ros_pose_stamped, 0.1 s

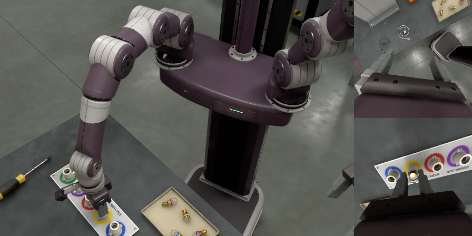R 517 -185 58, -1 0 -100, -42 -91 0, 29. L 385 407 326, 26 -23 -94, -83 -55 -9, 94. Base. Camera 915 290 1059, -60 -33 -73, -48 88 0
right_pose: {position: {x: 0.5169, y: -0.1851, z: 0.0580}, orientation: {x: -0.977, y: 0.215, z: 0.007, w: 0.001}}
right_gripper: {position: 0.0290}
left_pose: {position: {x: 0.3848, y: 0.4070, z: 0.3260}, orientation: {x: 0.863, y: -0.473, z: 0.171, w: 0.042}}
left_gripper: {position: 0.0940}
base: {forward: 0.0000, left: 0.0000, turn_left: 0.000}

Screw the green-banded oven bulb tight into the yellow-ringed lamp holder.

right_pose: {position: {x: 0.5171, y: -0.1855, z: 0.0581}, orientation: {x: -0.993, y: 0.121, z: 0.007, w: 0.000}}
left_pose: {position: {x: 0.3848, y: 0.4070, z: 0.3260}, orientation: {x: 0.863, y: -0.473, z: 0.172, w: 0.041}}
base: {forward: 0.0002, left: 0.0001, turn_left: 0.000}
